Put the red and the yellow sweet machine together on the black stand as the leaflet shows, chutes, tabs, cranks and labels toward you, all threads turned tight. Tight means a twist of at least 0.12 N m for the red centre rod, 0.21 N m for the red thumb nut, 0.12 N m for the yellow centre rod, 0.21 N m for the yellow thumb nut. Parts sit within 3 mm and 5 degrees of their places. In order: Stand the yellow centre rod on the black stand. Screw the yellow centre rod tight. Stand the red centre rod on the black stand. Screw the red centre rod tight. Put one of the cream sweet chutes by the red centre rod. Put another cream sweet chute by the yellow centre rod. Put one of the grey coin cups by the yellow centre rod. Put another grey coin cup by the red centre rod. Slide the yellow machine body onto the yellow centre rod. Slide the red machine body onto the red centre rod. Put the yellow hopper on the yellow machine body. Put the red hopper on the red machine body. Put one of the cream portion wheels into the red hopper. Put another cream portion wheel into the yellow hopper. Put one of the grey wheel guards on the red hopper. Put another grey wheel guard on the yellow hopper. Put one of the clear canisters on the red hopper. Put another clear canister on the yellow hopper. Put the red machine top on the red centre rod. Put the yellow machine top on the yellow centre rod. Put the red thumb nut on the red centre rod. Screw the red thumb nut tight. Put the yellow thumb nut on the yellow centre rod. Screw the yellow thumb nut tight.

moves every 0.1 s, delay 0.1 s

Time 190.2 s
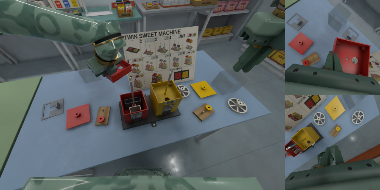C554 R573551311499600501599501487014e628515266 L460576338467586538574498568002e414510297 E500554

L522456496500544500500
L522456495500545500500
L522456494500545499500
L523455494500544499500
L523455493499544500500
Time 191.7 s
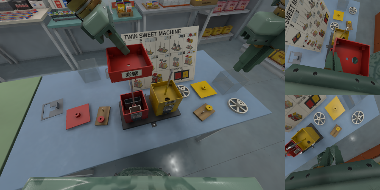C554 R573551311499600501599501487014e628515266 L489547327550586515527501404002e398510289 E500554

L500515499
hold
hold
hold
L500500499
L500502499500499499500
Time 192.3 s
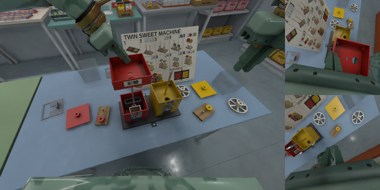C554 R573551311499600501599501487014e628515266 L489553328549586515527501404002e397514290 E500554

L499504500
L499504500
L500505499
L501505499
L500505499
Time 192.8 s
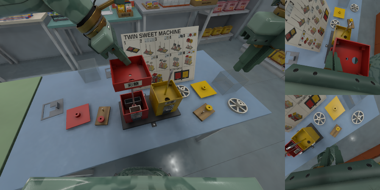C554 R573551311499600501599501487014e628515266 L489555328550585515528501404002e396515290 E500554

L500505499
L500505499
L500505499
L500505500
L500505500499500499500
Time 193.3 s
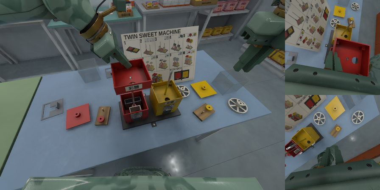C554 R573551311499600501599501487014e628515266 L489559328550585515528501404002e396517290 E500554

L500504499
L499501499500500500500
hold
L500499499
hold
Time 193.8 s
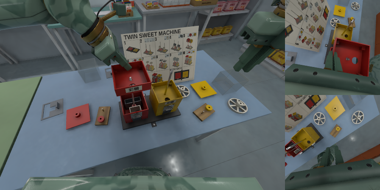C554 R573551311499600501599501487014e628515266 L489560328550585515528500404002e396518290 E500554

hold
L500512500499500500500
L499526500
L499534500498500501500
L500537499497500502500
L501539499497500502500
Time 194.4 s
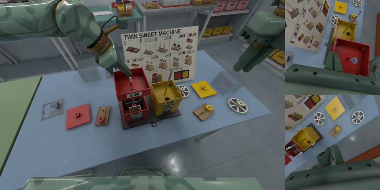C554 R573551311499600501599501487014e628515266 L489570328550586513528499404002e396523292 E500554

L500539499498500502500
L500534500498500501500
L500526500498500501500e503509503
L499514499
L499504499
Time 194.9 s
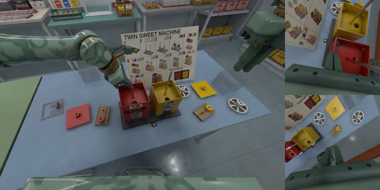C554 R573551311499600501599501487014e628515266 L489590328547588509528495404002e398531294 E500554

hold
hold
L500500499
L500502499
L500504499
L500504500
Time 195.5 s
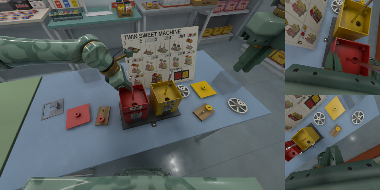C554 R573551311499600501599501487014e628515266 L489592328546588509528495404002e398532295 E500554

L500503500500500499500
L501502500502500499500
L500501500503500498500
L500501499503500498500
L499501499503499498500
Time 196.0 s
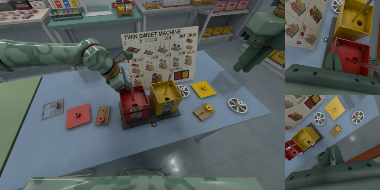C554 R573551311499600501599501487014e628515266 L489594328548587512528498404002e397534294 E500554

L499502499503500498500
L500502498502500498500
hold
hold
hold
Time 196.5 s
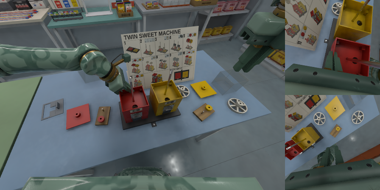C554 R573551311499600501599501487014e628515266 L489595328550585515528500404002e396535293 E500554

L500500499500500500512
R499501501500499500503 L500498500
R498508506503493500500 L500487500
R496518513508485500504 L497474499
R494529521512476501500 L487464496499500503500
R491537528516469502505 L474458493498500507500
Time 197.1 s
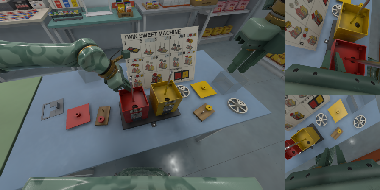C554 R572555314499600506600501499021e628517267 L489589328550585515528500404014e395532292 E500554

R489542532518464504500 L459461489497500510500
R487544533518462507506 L448466486496500513500
R485544532517461510500 L443469485496500515500
R485544531516461513505 L442471485495500515500
R485545530514461515500 L442472485495500515500e484478471
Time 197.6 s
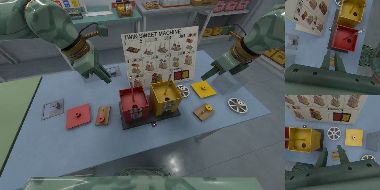C554 R566578331477593528579501561032e631531266 L466570322533594511528501404014e385518281 E500554

R486545529513463516504 L442471485495500515500
R488544525510467516500 L444472485495500515500
R490543520507473513500 L449474486495500514500
R494535512505483509500e486521517 L461479490496500511500
R497525505502493504500 L473486493498500508500
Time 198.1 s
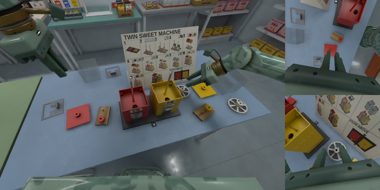C554 R558604346436576515523500597041e625548275 L434554313507600503528501404014e377509264 E500554

R499513501501498501500 L486493496
L495497498499499502500
hold
hold
R500511501500500501500
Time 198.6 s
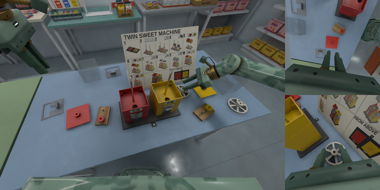C554 R558609347434574513519499598041e624549276 L429551312502600501528500404014e376508262 E500554

R499522501
R499524501
R500518500
R500510499
hold
